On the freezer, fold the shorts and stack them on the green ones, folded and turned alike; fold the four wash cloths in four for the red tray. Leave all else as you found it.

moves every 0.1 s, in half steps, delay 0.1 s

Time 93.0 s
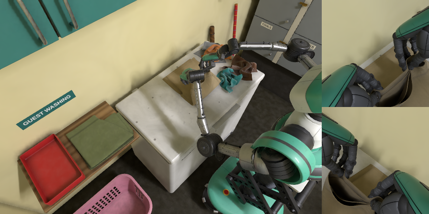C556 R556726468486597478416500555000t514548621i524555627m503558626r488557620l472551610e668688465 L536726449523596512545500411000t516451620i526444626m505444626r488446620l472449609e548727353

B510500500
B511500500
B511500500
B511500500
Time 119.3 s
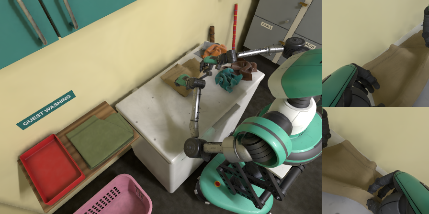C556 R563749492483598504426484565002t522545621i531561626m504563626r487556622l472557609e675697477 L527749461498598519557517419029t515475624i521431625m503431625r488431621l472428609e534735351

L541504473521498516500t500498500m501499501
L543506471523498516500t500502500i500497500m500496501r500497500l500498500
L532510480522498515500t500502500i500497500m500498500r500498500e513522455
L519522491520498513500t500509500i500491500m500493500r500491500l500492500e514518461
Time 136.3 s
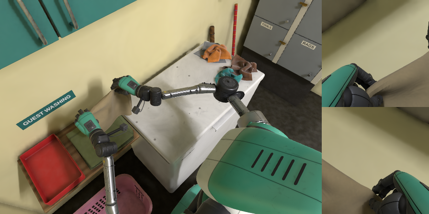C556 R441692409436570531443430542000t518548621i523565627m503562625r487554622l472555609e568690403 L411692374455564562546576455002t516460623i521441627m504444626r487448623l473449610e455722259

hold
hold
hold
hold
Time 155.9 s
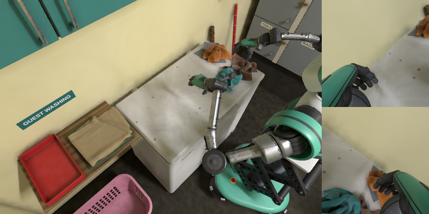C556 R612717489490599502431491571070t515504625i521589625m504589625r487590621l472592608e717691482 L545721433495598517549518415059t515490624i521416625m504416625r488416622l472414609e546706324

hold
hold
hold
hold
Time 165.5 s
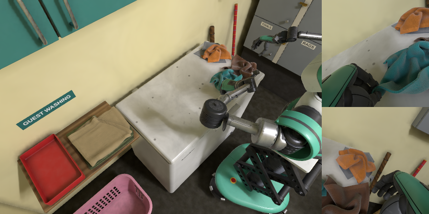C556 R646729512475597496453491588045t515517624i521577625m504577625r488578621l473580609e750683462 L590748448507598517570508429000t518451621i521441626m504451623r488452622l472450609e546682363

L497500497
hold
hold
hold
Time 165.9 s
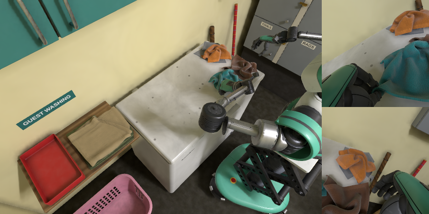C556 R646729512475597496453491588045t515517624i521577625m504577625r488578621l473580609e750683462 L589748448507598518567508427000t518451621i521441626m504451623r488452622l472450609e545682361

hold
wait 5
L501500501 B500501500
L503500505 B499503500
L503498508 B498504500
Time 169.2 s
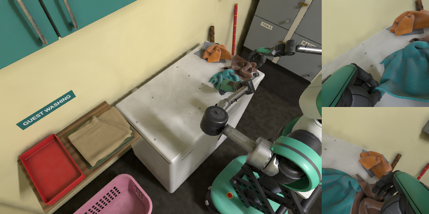C556 R634729484475597496453491588045t515517624i521577625m504577625r488578621l473580609e738683435 L590748448507598518568509427000t518451621i521441626m504451623r488452622l472450609e547685359

hold
hold
hold
hold
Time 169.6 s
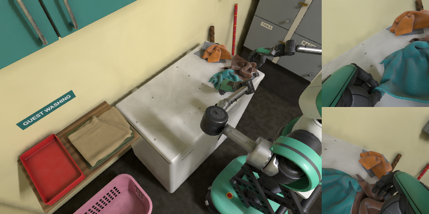C556 R634729485475597496453491588045t515517624i521577625m504577625r488578621l473580609e738683435 L590748449507598518568509427000t518451621i521441626m504451623r488452622l472450609e547685359

R499522483508488497500t500497500i500503500m500502500r500502500l500502500
R498546469518476492500m500503500r500503500l500503500
R498556463521472492500t500495500i500505500m500505500r500505500l500504500
R496558462519476493500t500498500i500502500m500502500r500502500l500502500
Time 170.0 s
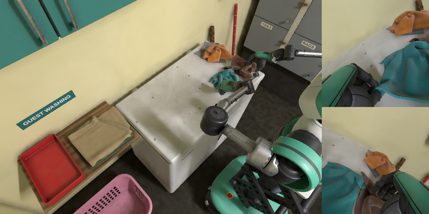C556 R633737480479598503441485579051t515514624i521580625m504580625r488580621l473583609e739683434 L590748448507598518568509427000t518451621i521441626m504451623r488452622l472450609e547685359

R494560462517482496500t500496500i500503500m500503500r500503500l500503500
R489562464515486498500
R485564463514488502500t500497500i500503500m500503500r500503500l500503500
R484562464513492503500
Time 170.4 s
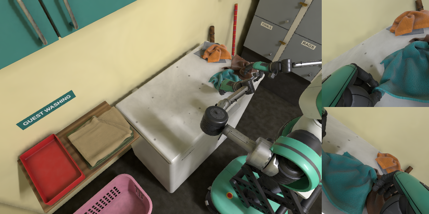C556 R632749473481597511433479571057t515511624i521583625m504583625r488583621l472586609e739684434 L590748448507598518568509427000t518451621i521441626m504451623r488452622l472450609e547685359

R489540477509496502500
hold
hold
hold
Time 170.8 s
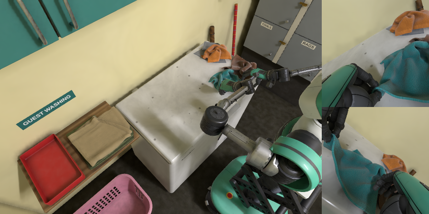C556 R630756469479597515431474568059t515510624i521584625m504584625r488585621l472587609e737687436 L590748448507598518568509427000t518451621i521441626m504451623r488452622l472450609e547685359

hold
R502514494
R502530489500498500500
R501534490
R500526494
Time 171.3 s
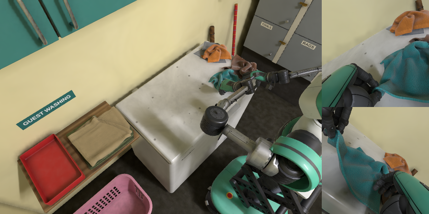C556 R630760468479597515430474567059t515510624i521584625m504584625r488585621l472587609e736687436 L590748448507598518568509427000t518451621i521441626m504451623r488452622l472450609e547685359

R501520496
R500512497
R499508499
R500506500
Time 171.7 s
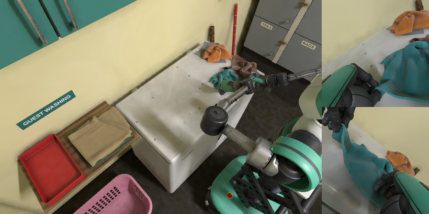C556 R630764467479597515430474567059t515510624i521584625m504584625r488585621l472587609e735689437 L590748448507598518568509427000t518451621i521441626m504451623r488452622l472450609e547685359

hold
hold
hold
R503500497t500503500i500499500r500496500l500495500
R505500494t501511499i500495500m500497500r500494500l500494500
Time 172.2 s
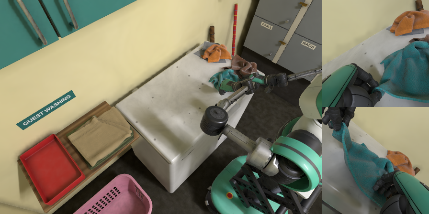C556 R630765467479597515430474567059t515510624i521584625m504584625r488584621l472586609e735689437 L590748448507598518568509427000t518451621i521441626m504451623r488452622l472450609e547685359

R505500491t500504500m500495500r500496500l500497500
R504500493t500504500i500495500r500496500l500497500
R504498496i500496500m500495500
R504498496t500504500i500498500m500499500r500496500l500495500
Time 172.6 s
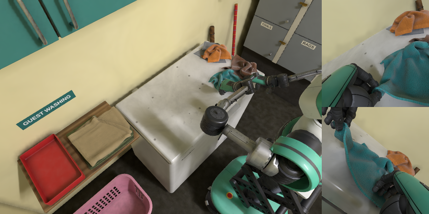C556 R631764466479597515430474567047t515517624i521578625m504580625r488578621l472580609e736689437 L590748448507598518568509427000t518451621i521441626m504451623r488452622l472450609e547685359

R504498496t501518497i500491499m500496500r500496500l500496500
Rt500503500i500496500m500496500r500496500
R503498497t500501500i500495500m500495500r500496500l500496500
R503496497t499494501i500497500m500496500r500495500l500496500
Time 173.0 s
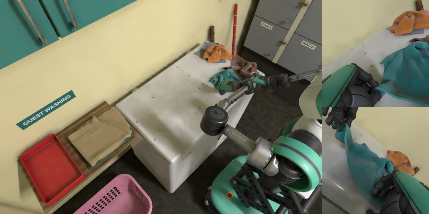C556 R632764465479597515430474567035t515524624i521573625m504575625r488573621l472576609e736688436 L590748448507598518568509427000t518451621i521441626m504451623r488452622l472450609e547685359

Ri500496500m500496500r500496500l500496500
R501498499i500496500m500496500r500495500l500495500
R503498497i500496500m500496500r500496500l500495500
R503496497i500496500m500496500
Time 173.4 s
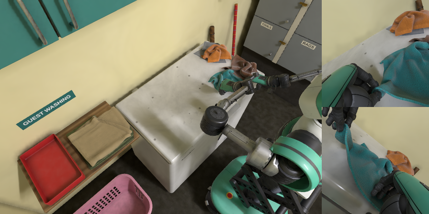C556 R632764465479597515430474567034t515521624i521568625m504571625r488567621l472570609e737687436 L590748448507598518568509427000t518451621i521441626m504451623r488452622l472450609e547685359

Rm500496500
Rt501507499i500497499m500499499r500497500l500497500
Rt502519496i499492498m500496499r500496500l500497500
Rt500504500i500498500m500496500r500498500
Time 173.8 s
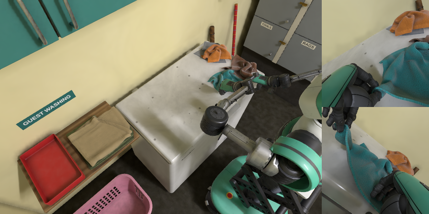C556 R633763465479597515430474567027t515524624i521564625m504568624r488565621l472567609e737687436 L590748448507598518568509427000t518451621i521441626m504451623r488452622l472450609e547685359

Rt499500501i500500501m500497501
Rt499498502m500498501
hold
Rt501509498i500495499m500497499r500496500l500496500
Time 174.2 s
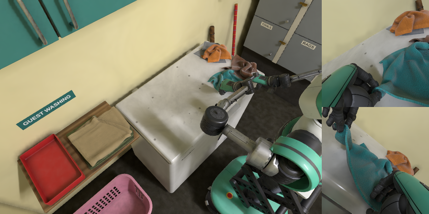C556 R633763465479597515430474567019t515530624i521563625m504564625r488564621l472565609e737687436 L590748448507598518568509427000t518451621i521441626m504451623r488452622l472450609e547685359

Rt502524491i499486495m500492497r500493500l500494500
Rt503528488i499483494m501491496l500494500
Rt503525489i500487495m501492497
R499498501t504529486i500487495m500493498r500498500l500498500
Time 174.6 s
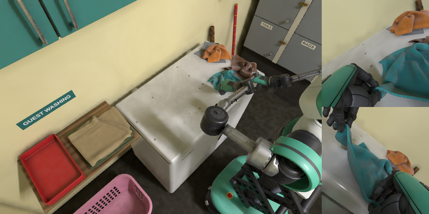C556 R633763464479597515430474567000t516541621i521554623m505556622r488557621l472559609e737687435 L590748448507598518568509427000t518451621i521441626m504451623r488452622l472450609e547685359

R499500501t503525488m500495499r500498500l500498500
Ri498485494m500494499r500497500l500497500
Rt502521490i498485495r500496500l500496500
Rt503522489i499484494m500494498
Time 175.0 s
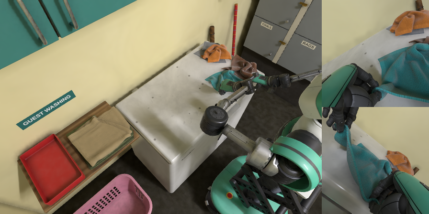C556 R633763464479597515430474567000t516543621i520555624m504554623r488555622l472556610e737687436 L589748448507598518568509427000t518451621i521441626m504451623r488452622l472450609e547685359

Rr500497500l500497500
Rt503526487i500482493m501493498r500497500
Rt504532481i499478490m501491496
Rt504533481m501490496l500498500
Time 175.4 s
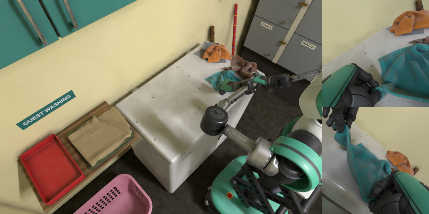C556 R633763465479597515430474567000t517544621i526553625m505553624r488550622l472553610e737687436 L590748448507598518568509427000t518451621i521441626m504451623r488452622l472450609e547685359

Rt504533480m500490495r500498500
Ri498477489r500499500
Ri499475488m501489495r500499500l501499500
Rr500499500
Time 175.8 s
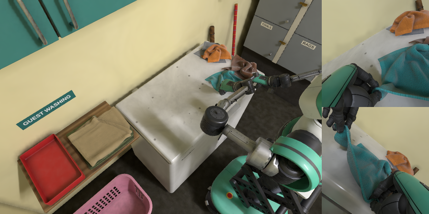C556 R633763464479597515430474567000t514545621i520554626m503554624r488549622l472551610e737687435 L590748448507598518568509427000t518451621i521441626m504451623r488452622l472450609e547685359

Rt506532480l500499500
R498492506497500497500t506533480m501488495 L499498499
R491480513496500496500 L497494497
R488472519494500495500 L494492498
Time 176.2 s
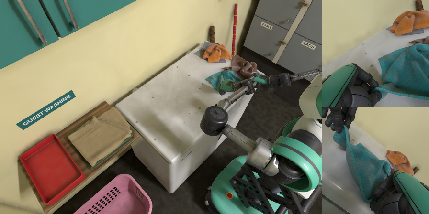C556 R632761466480597514430476567000t515545621i521554626m505554624r488548622l472550610e737687436 L589747448507598518568509427000t518451621i521441626m504451623r488452622l472450609e547684359

R488470519493500496500i498475487r500499500l500499500 L493492496
R488468519493500496500t506533479 L494490495500502500500
R490470518493500496500 L494490495
R490470518494498498500 L494490495
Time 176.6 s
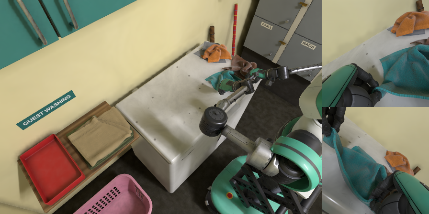C556 R630755470483598508429482568000t515545622i522554626m506554625r488547622l472549610e736687437 L588746447507598518567509426000t518451621i521441626m504451623r488452622l472450609e546683357

R490470520496498496500m499487494 L494488495499502501500
R490470520496500496500 L494486495
R490470518493500496500 L494486495499502501500
R491470519494500498500t506533479i497474487 L494486495499504501500
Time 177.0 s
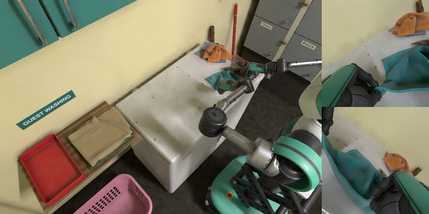C556 R628749474486599504428487569000t515546621i521554626m503552625r488547622l472549610e734688439 L587743446507598517566509426000t518451621i521441626m504451623r488452622l472450609e545682356

R491470519494500498500 L494484495499504501500
R491470519494500498500 L493484493499504501500
R490470520496500499500t506533479 L493482493497506503500
R494480513i496474487 L496488496
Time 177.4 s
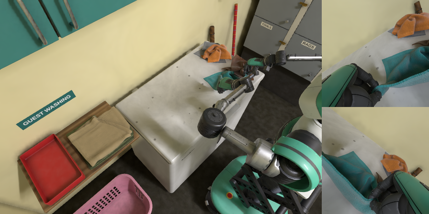C556 R626742478487599500428491569000t515546621i523554626m502552625r488547622l472549610e732688440 L585740445506599516563509423000t518451621i521441626m504451623r488452622l472450609e543680354

R499492504499500499500
hold
R500500500m502488494
hold
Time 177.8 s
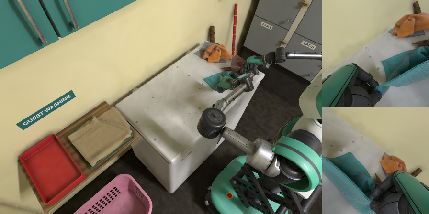C556 R625741479488599499428492569000t515546621i522554626m502552625r488547622l472549610e731688441 L585739445505599515563508423000t518451621i521441626m504451623r488452622l472450609e543680354

Rt506534479i496474487
Ri496473487
hold
hold
Ri496473486
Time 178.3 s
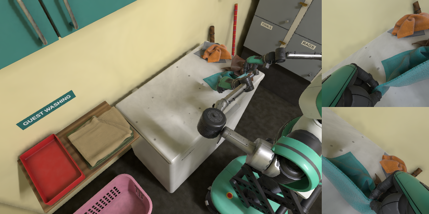C556 R625741479488599499428492569000t515546622i522554627m501551625r488547622l472549610e731688441 L585739445505599515563508423000t518451621i521441626m504451623r488452622l472450609e543680354

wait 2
Rm504488494
R499492501 L497492500
R490466505499500501500 L490466505e497478492
R481438510 L482442508
